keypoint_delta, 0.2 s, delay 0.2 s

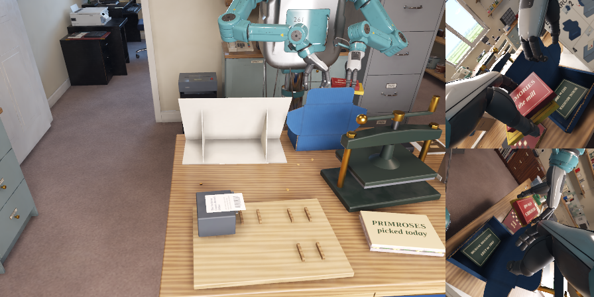R 360 500 1256, -13 97 -21, 99 12 -4, 38, tips 15 20 124, 21 74 126, 4 74 125. L 511 506 1294, 0 100 1, 23 -1 97, 83, tips 15 4 125, 21 -94 126, 3 -95 127. Base. Camera 755, 0 53 85, 100 1 0

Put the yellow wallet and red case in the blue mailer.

R480500485493493478497505513t500501500i500500500m500500500 L430570493479501486521499511t501478502i499519501m500505500 B500500500
